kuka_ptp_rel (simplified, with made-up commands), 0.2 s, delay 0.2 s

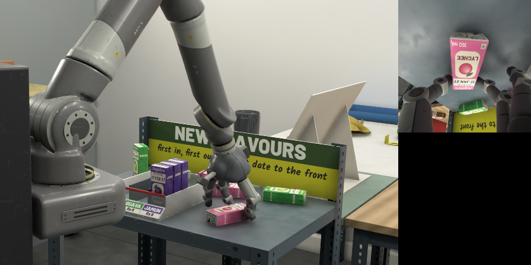R joints -5 33 3 122 -40 5 -43, 611 77 33, 39 4 -92, 2 100 5, 46, tips 0 -38 176, 30 100 174, 0 32 178, -30 101 173. Torso joints 884. Base. Camera -526 -1129 560, 62 76 -20, 78 -63 3

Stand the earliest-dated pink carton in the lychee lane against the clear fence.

PTP_REL {A1 6.56, A2 -0.78, A3 8.02, A4 -3.94, A5 5.84, A6 14.15, A7 -13.86}
GRIP(31.7)
